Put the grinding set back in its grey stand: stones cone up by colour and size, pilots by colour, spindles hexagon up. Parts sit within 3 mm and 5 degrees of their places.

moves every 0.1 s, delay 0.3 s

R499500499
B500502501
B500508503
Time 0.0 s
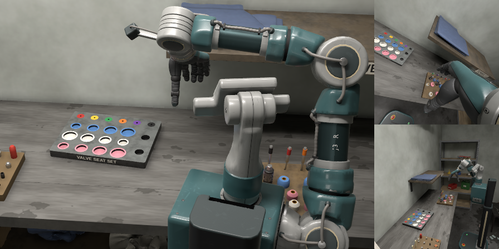C535 R497671516500600501528500596096t515488623i521606624m504606625r487607622l472604602e571632474

B500518506
B499528509
B499537511
B499544514
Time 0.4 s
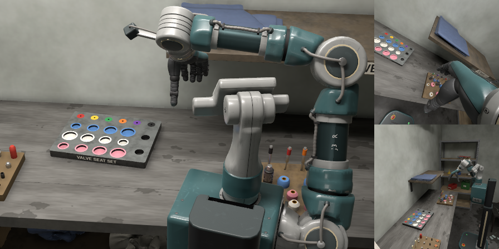C535 R494671517499600501528500596096t515488623i521606624m504606625r487607622l472604602e568632475

B499550516
B498555519
B498560520
B498564521
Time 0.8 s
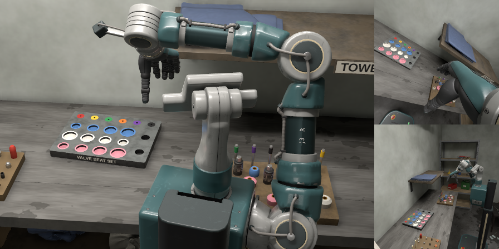C535 R474671520499600500524500597096t515488623i521606624m504606625r487607622l472604602e550632481

B498567521
B498568522
B498567522
B498565521
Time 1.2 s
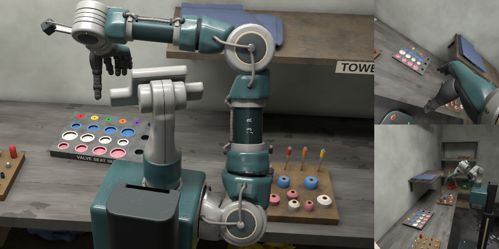C535 R444671524499600500518500598096t515488623i521606624m504606625r487607622l472604602e522632489

B498563520
B498559519
B499554518
B499547516
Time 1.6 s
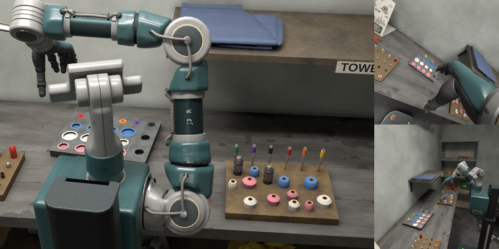C535 R411671525500600500512500599096t515488623i521606624m504606625r487607622l472604602e492632496

B499541513
B499533511
B500524508
B500515505
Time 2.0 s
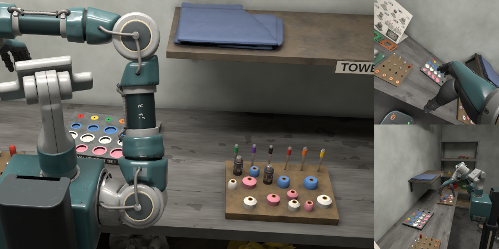C535 R387671526500600500508500600096t515488623i521606624m504606625r487607622l472604602e469632500

hold
hold
hold
hold
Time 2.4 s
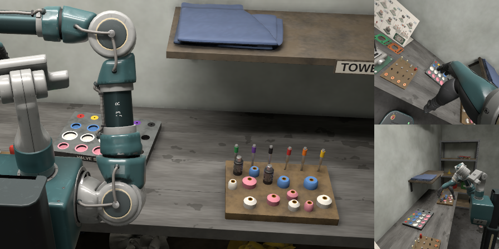C535 R379671525500600500506500600096t515488623i521606624m504606625r487607622l472604602e461632501

hold
hold
Re499504507
Re498512519
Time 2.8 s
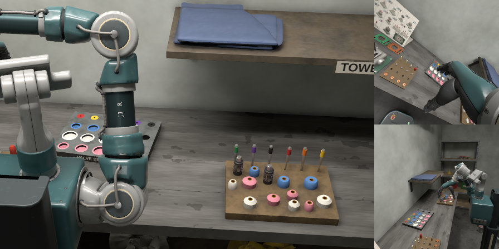C535 R380671525499600500506500600096t515488623i521606624m504606625r487607622l472604602e462632501

Re495518528
Re493521530
Re491523529
Re490523526
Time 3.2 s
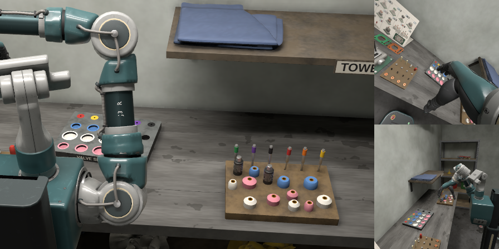C535 R380671525500600500506500600096t515488623i521606624m504606625r487607622l472604602e461636507

hold
Re497507507
R500499498
hold
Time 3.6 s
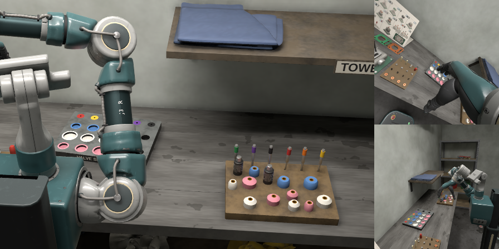C535 R379671525500600500506500600096t515488623i521606624m504606625r487607622l472604602e457644517

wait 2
Rr500499500
Ri501500500m501500500r500480501l501492504
Ri502500500m502500500r501448487l503463506
Ri502500500r502437457l507439486
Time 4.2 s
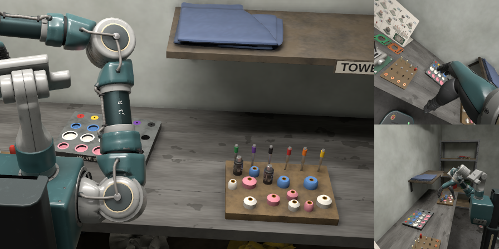C535 R379671525500600500506500600096t515488623i521606624m504606625r487607622l472604602e457644517

Rr502458447l506447460
Rr502486461l505473456
Rr501499487l501496474
Rr500500498l500500491
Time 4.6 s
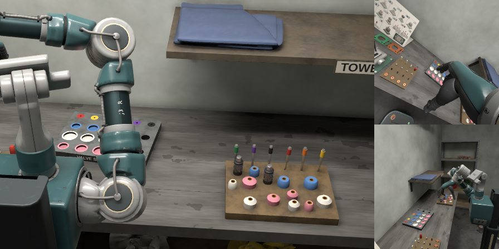C535 R379671525500600500506500600096t515488623i523605624m506606625r489544594l476552600e457644517

R501500500t500502501i501494501m500497500r500500497l500501494
R511504501500501500500t500508501i501489501m500492500e514497499
R523508504t500511501i500486501m500488500e529494496
R538512506501502500500t500512501i500488500m500488500e545490490
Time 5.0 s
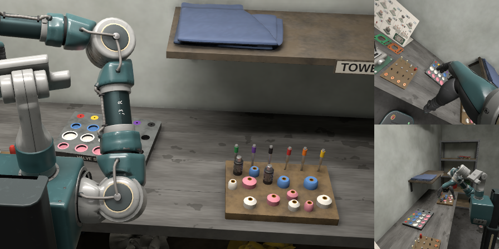C535 R379671525500600500506500600096t515488623i523605624m506606625r490540569l479539563e457644517

R548516508501502500500t500512500i500489500m500488500e555488483
R554518509501502500500t500512500i500489500m500488500e560490478
R554518510501502500500t500512500i500488500m500488500e557500484
R553518510501503499500t500512500i500488500m501488500e553511493
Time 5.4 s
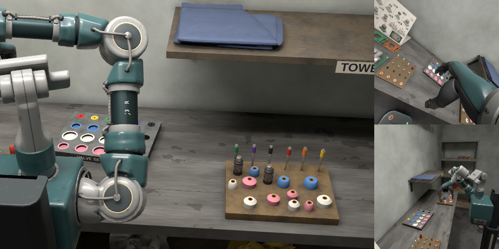C535 R390675527500600501508499600076t515500625i524589626m506593625r490540566l479539559e473640513

R553518510500503499500t500511500i500488500m501488500e551518497
R553518510500503499500t500510500i500489500m500488500e551522495
R553518510501503499500t500509500i500494500m500489500e551525492
R552518509t500509500i500496500m500495500e549527490
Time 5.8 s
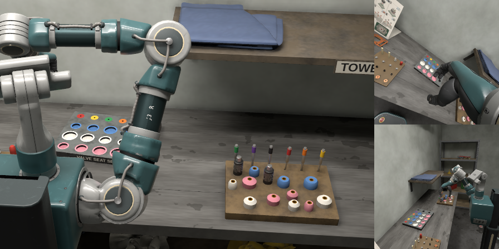C535 R410681531499600502511498599050t515513625i524576626m506580625r490540566l479539559e491641509

R552518509501502499500t500504500m500496500e549530487
R552518510500503499500m500499500e547532483
R553519510500503499500t500504499i500497499m500496499r500500499e545535479
R552518510501503499500t500502500i500500499m500499500r500501500e543536475
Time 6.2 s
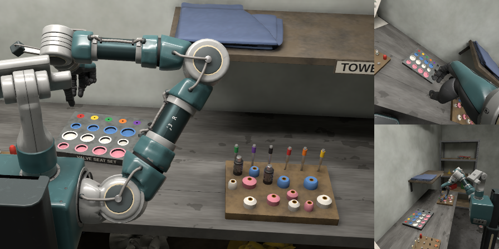C535 R433689536500600503514497599026t515525625i524566626m506566625r490540566l479539559e512651505

R552518509501503499500i500501500
R552518509501503499500m500501500
R553519510m500501500
R553518510501503499500
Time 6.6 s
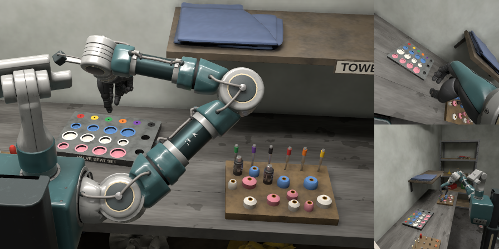C535 R458697541500600504518496598020t515529624i524564625m506564625r490540566l479539559e534669494

R553518510
R552518509501503499500
R552518509500503499500
R552518509500503499500
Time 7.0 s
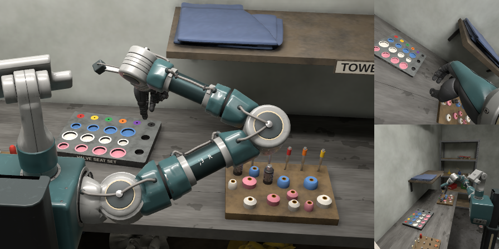C535 R480705545501600505522495597022t515529625i524565625m506565625r490541566l479539559e545685481

R552518510501503500500
R553518510
R553518510501502499500
R553518510501503499500
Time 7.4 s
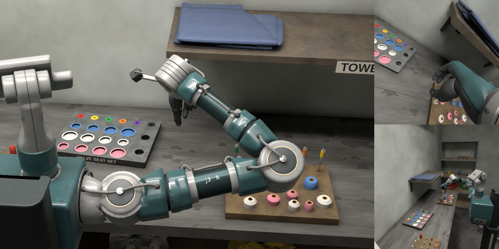C535 R502713549501600505525495597022t515529625i524565625m506565625r490541566l479539559e550698467

R552518510501503499500
R552518509501503499500
R552517509
R552517510501502500500
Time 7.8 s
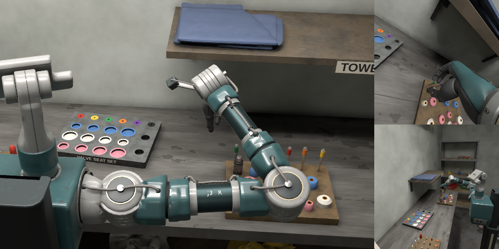C535 R524720554501600506529494596022t515529625i524565625m506565625r490541566l479539559e551704457

R552518510501503500500
R552519510501503499500
R552518510501503499500
R550516510
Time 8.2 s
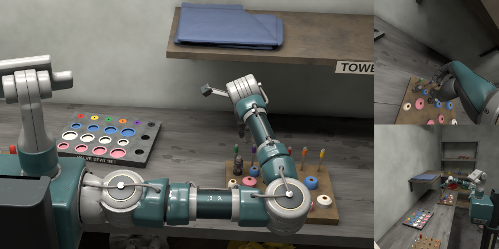C535 R546728558502600507532493595022t515529625i524565625m506565625r490541566l479539559e551706453

R546516509501502499500
R537513507501502499500
R526510504
R512505502501501500500
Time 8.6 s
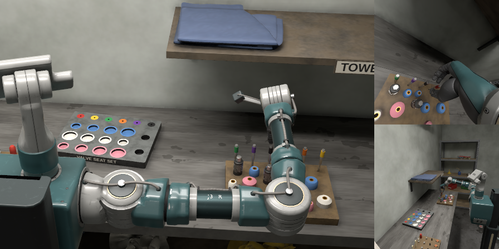C535 R568735562502600507535492593022t515529625i524565625m506565625r490541566l479539559e551705456

R503501500
hold
hold
hold
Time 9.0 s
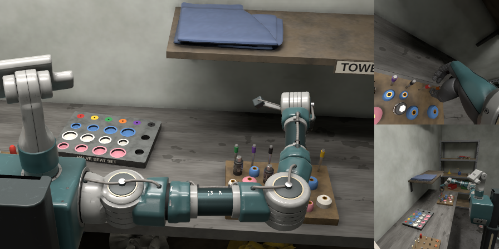C535 R578739564503600508537492592022t515529625i524565625m506565625r490541566l479539559e551705458

hold
R498498498
hold
hold
hold
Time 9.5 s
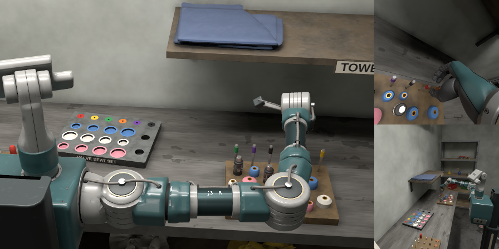C535 R578739564503600508537491592022t515529625i524565625m506565625r490541566l479539559e551705457

R498506501
R498513502500499500500
R498518502
R498518501
R498516500501500499500
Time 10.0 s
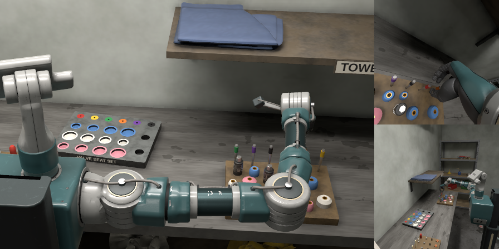C535 R578741565503600508537491592022t515529625i524565625m506565625r490541566l479539559e551705458

R498513499
R499507498
hold
hold
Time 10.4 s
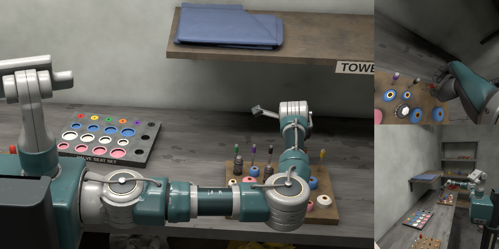C535 R577747565503600508536491593022t515529625i524565625m506565625r490541566l479539559e551706457

hold
Rt500506500i500495500m500495500
hold
Rt500506500i500494500m500495500
Rt500505500i500494500m500495500
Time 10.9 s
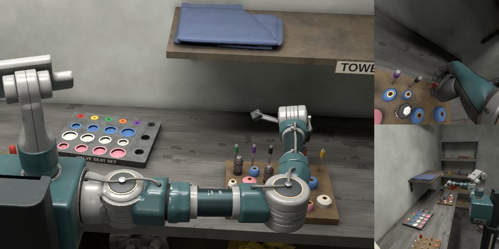C535 R578749565503600509537490593020t515530625i524564626m506564625r490541566l479539559e551706457

Rt500505500i500494500m500495500
Rt500505500i500494500m500495500
Rt500500499i500495500m500500499
Rt500506498i499498499m500498499r500500499
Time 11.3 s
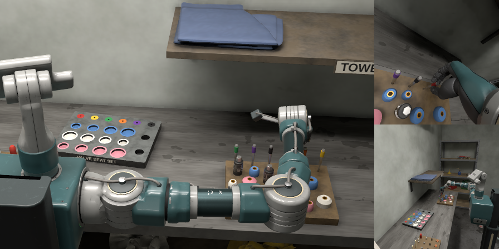C535 R578749565503600509537490593007t515536625i524558626m507558626r490541566l479539559e551706457

Rt500509497i499498498m499496498r500500497l500500497
Rt500508498m499496499
Rt500506498r500500497
Rr500500497l500501498
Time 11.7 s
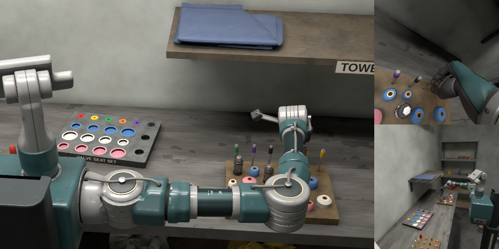C535 R578749565503600509537490593004t515537625i524555626m506557626r490541565l479539559e551706457

hold
Rr500501498
hold
R499496499l501500499
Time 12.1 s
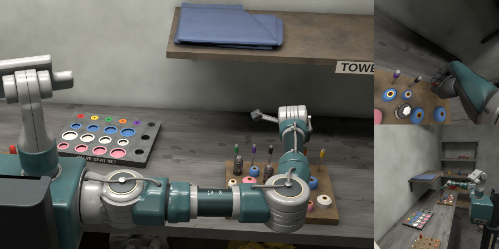C535 R578749565503600509537490593004t515537624i524555625m506557626r490541561l478540555e551706457

R499489499
R498482500r499500499
R496477501t500506498
R488477505501498500500m500496498
R474478513502497500500
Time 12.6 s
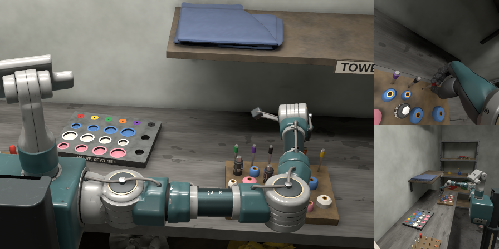C535 R578747565503600509537491593004t515537624i524555625m506557626r490541560l479540554e551706457

R461484521503495500500l500500499
R452492525503494499500t500507498i499497499r500501499
R450499526503494499500
R449502527503494499500
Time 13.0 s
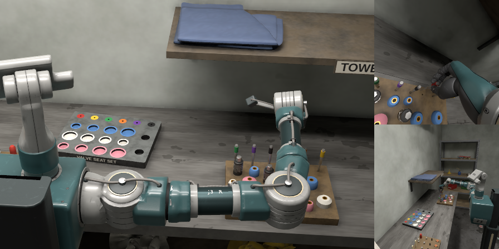C535 R571738569503599511534489593004t515537624i524555625m506556625r490541560l479540554e551705459

R449502527503494499500
R448502527503494499500r500500499e496495526
R449502527503494499500e494492529
R449502527503494499500e493494532
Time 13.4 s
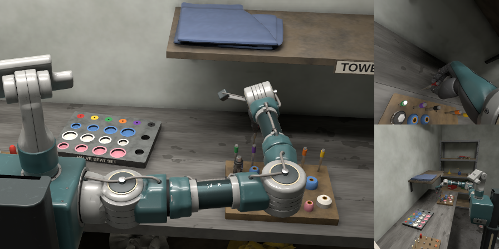C535 R549738582504599515524484596004t515537624i524555625m506556625r490542559l478540553e550704469

R449501527503494499500e492497531
R448502526502494499500e490497533
R448501525502494499500
R448501524502494499500
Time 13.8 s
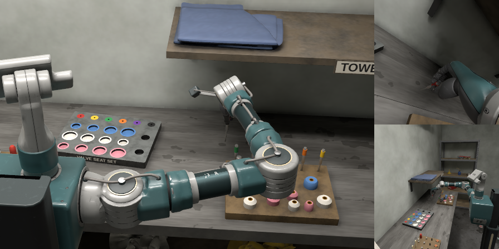C535 R528739594504598519516481597004t515537624i524555625m506556625r490542558l478540553e548701482

R448501522502494499500
R447501521502494498500
R446500521502494498500e479497536
R445500520501493499500e477495535
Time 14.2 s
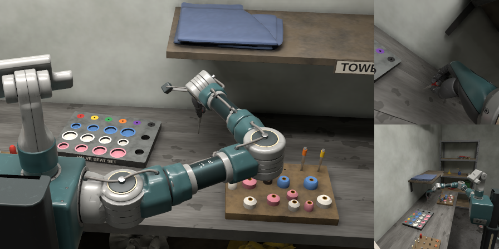C535 R510740603504598521508478597004t515537624i524555625m506556625r490542558l478540553e544700493

R445499519500493499500e475496534
R445499518500494499500e473497533
R445498517499494498500e469497534
R444497515499494498500e467495532
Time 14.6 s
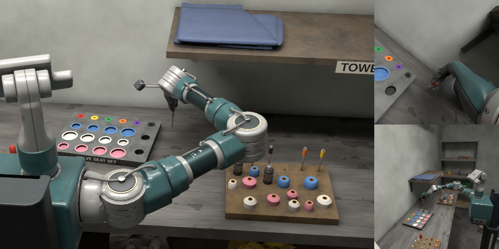C535 R485740613504597523498477597004t515537624i524555625m506556625r490542558l478540553e533699511

R444496514498494499500
R444496514498494499500
R444496514498493499500
R443497514497493499500e456496526
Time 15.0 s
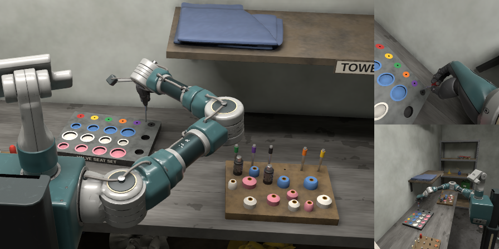C535 R463739621504598521489480597004t515537624i524555625m506556625r490542558l478540553e520697524

R444497513497494499500
R444496513497494499500
R444496513497494499500
R444497514497493499500t499507498
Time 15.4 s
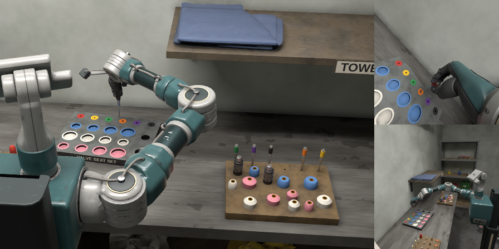C535 R440738627504598517480484597004t515537624i524555625m506556625r490542558l478540553e502695535

R449501512497494500500
R458507510497495500500e452507508
R472511507498497500500e465507504
R486512503499498500500
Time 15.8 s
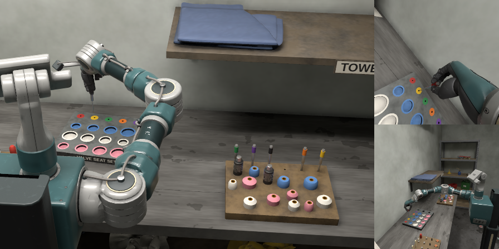C535 R418737633504599512471489595004t515537624i524555625m506557625r490542558l478540553e480697542

R495509500
R499504499
hold
hold
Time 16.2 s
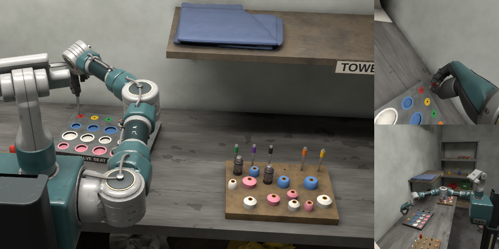C535 R411742635503599510468492594004t515537624i524555625m506557626r490542558l478540553e471699544

hold
hold
hold
R500499498
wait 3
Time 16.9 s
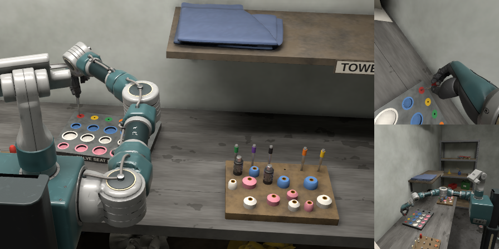C535 R411742635503599510468491594004t515537624i524555625m506557626r490542558l478540553e471699544

R500500499
Rm500495497
R501501499
R500502498
R499503498
R499503498
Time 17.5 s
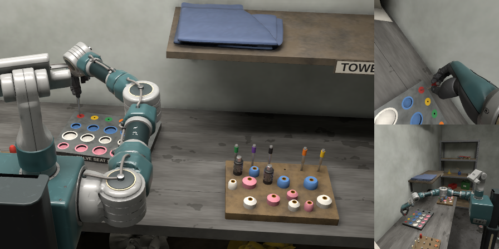C535 R411742635503599510468491594003t515537624i524555625m506556625r490542558l478540553e472699544

R499503499
hold
hold
hold
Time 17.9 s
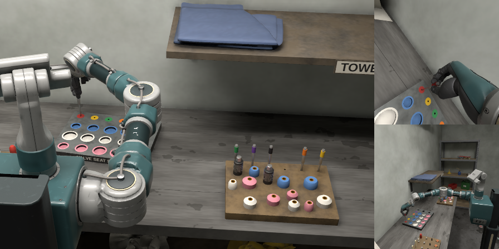C535 R411743635503599511468491594003t515537624i524555625m506556625r490542558l478540553e472700544

R499499498
R499496499
R499495499
hold
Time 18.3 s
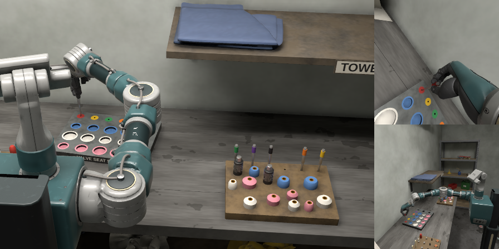C535 R411743635503599511468491594003t515537624i524555625m506556625r490542558l478540553e472700544

hold
hold
R499500498
R499501498m500496499
